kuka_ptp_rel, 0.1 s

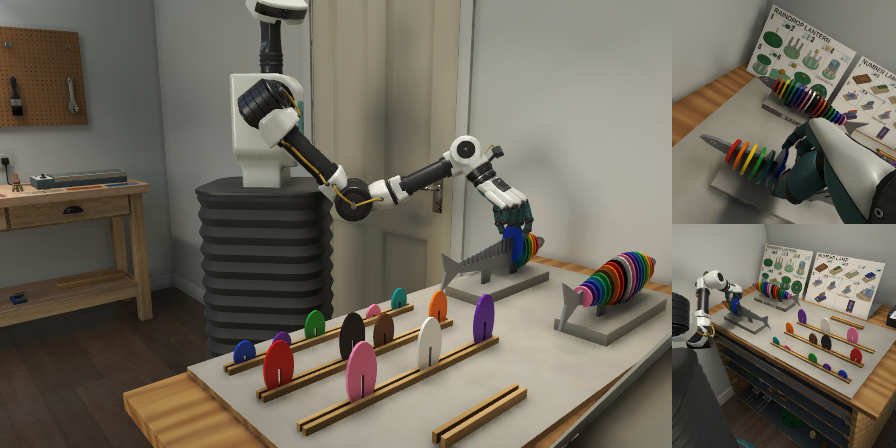R joints 37 -10 80 -28 -81 48, 627 -203 144, 17 15 -97, 71 -70 2, 30, tips 15 16 124, 15 76 125, 6 45 63, -10 42 56, -22 42 51. Torso joints 414. Base. Camera 351 -1474 439, -12 97 -22, 99 12 -1

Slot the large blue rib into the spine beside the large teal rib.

PTP_REL {A1 -0.24, A2 -0.01, A3 -0.16, A4 -0.05, A5 0.37, A6 0.16}
GRIP(14.8)
